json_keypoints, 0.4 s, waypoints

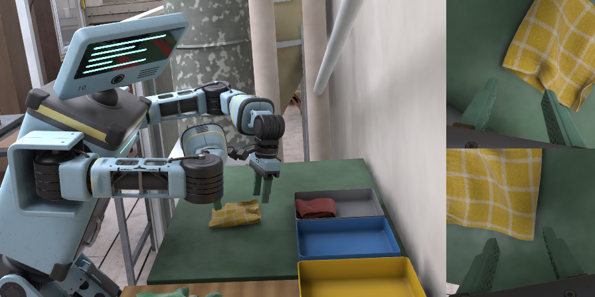R 378 69 80, 7 6 -100, 43 -90 -3, 50. L 512 106 78, -18 -4 -98, -43 90 4, 50. Base. Camera 599 -1442 720, -11 95 -30, 99 9 -9
{"right": {"points": [369.3, 61.6, 199.3, 362.6, 101.0, 80.8, 392.7, 37.4, 78.8]}, "left": {"points": [533.6, 111.3, 196.0, 496.6, 137.8, 79.5, 526.7, 74.5, 76.7]}, "base": [0.0, 0.0, 0.000]}

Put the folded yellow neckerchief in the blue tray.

{"right": {"points": [429.3, 43.5, 189.7, 401.4, 79.8, 73.3, 462.8, 45.7, 69.2]}, "left": {"points": [518.7, 177.1, 186.9, 473.2, 175.7, 70.5, 534.9, 142.4, 67.9]}}
